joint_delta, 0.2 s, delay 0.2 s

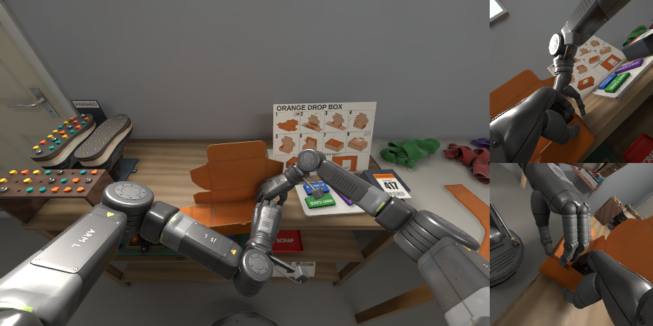R joints 56 32 -62 80 93 -73 -63, 465 -94 836, -1 2 -100, -15 99 2, 27, tips 15 27 124, 21 69 125, 4 69 125, -12 69 122, -28 70 109. L joints 68 9 -114 113 -15 -90 106, 400 -91 872, 56 -18 -81, -77 24 -59, 22, tips 15 -29 124, 18 -67 125, 4 -64 125, -13 -64 122, -28 -66 110. Torso joints 313. Base. Head 0 42. Camera 86 -2 1409, 73 0 -69, 0 -100 0

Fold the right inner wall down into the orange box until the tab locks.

R540507515542506464562476t501511497i500492499m500496499r500500500l500499500 L500497513498535506486484t500500501i503531488m500500500r500500500l500500500 B500500500
